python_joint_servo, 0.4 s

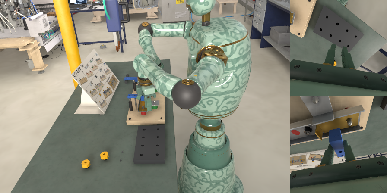R joints 101 7 -114 116 -153 95 -91, 409 4 983, 50 -1 -86, -1 100 -1, 26. L joints 108 71 -97 135 -119 109 -131, 331 279 1084, 0 -1 -100, -34 94 -1, 18. Torso joints 382. Base. Camera 229 1224 1693, 10 -86 -50, -99 -7 -8
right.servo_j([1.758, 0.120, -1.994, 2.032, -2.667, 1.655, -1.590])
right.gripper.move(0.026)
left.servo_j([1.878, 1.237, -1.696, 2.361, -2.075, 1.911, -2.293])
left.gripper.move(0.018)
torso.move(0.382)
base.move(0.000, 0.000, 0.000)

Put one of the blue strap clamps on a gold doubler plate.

right.servo_j([1.744, 0.095, -2.051, 2.011, -2.680, 1.602, -1.533])
right.gripper.move(0.000)
left.servo_j([1.877, 1.238, -1.696, 2.363, -2.075, 1.910, -2.292])
